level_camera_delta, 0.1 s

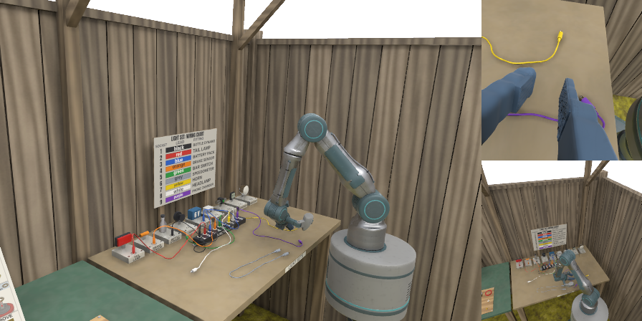R 270 701 1624, 39 59 71, 80 17 -57, 34. Base. Camera 1619, 1 23 97, 100 -5 0

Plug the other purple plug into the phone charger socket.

R522501481505487487500 B500500500
